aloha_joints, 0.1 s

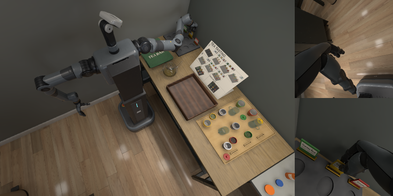R joints -19 67 24 65 33 -66 62, 260 -878 941, -4 -5 -100, -3 -100 5, 0, tips 17 38 123, 24 54 124, 6 54 124, -14 43 56. L joints 16 95 -94 95 -94 34 -64, 96 472 683, -15 -50 -85, 44 -80 40, 96, tips 17 13 122, 29 -106 123, 6 -107 125, -18 -107 121. Torso joints 691. Base. Camera -652 91 2000, 38 -16 -91, -46 -88 -4
[0.279, 1.654, -1.646, 1.653, -1.647, 0.597, -1.117, 1.00, 0.017, 0.013, 0.122, 0.029, -0.106, 0.123, 0.006, -0.107, 0.125, -0.018, -0.107, 0.121, -0.325, 1.164, 0.422, 1.136, 0.571, -1.146, 1.090, 0.00, 0.017, 0.038, 0.123, 0.024, 0.054, 0.124, 0.006, 0.054, 0.124, -0.014, 0.043, 0.056, 0.691, 0.000, 0.000, 0.000]

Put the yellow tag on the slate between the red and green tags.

[0.280, 1.653, -1.646, 1.652, -1.646, 0.598, -1.117, 1.00, 0.017, 0.013, 0.122, 0.029, -0.106, 0.123, 0.006, -0.107, 0.125, -0.018, -0.107, 0.121, -0.324, 1.148, 0.424, 1.126, 0.576, -1.116, 1.081, 0.00, 0.020, 0.051, 0.119, 0.023, 0.045, 0.120, 0.006, 0.048, 0.121, -0.013, 0.043, 0.056, 0.691, 0.000, 0.000, 0.000]
